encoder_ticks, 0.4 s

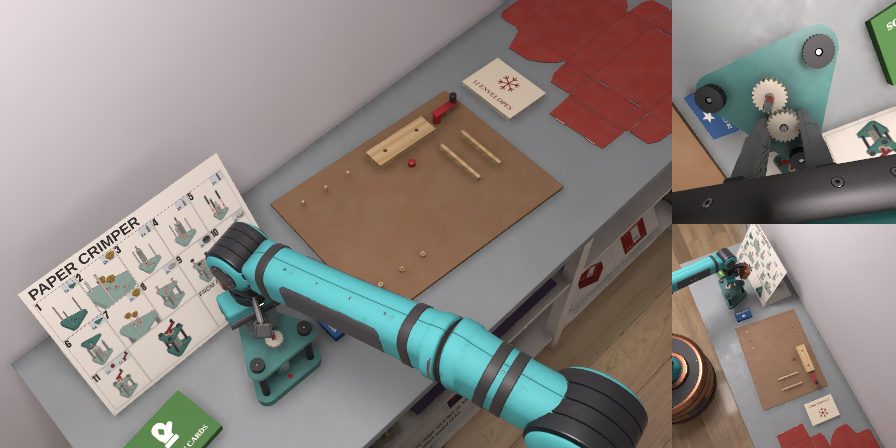R joints -36 0 101 0 79 25, 549 348 144, 0 0 -100, -19 98 0, 29. Camera -152 376 1403, 55 -14 -82, -34 -94 -7
1643,2054,3196,2046,2942,2329,29

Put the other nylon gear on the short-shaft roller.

1643,2055,3204,2046,2932,2329,27
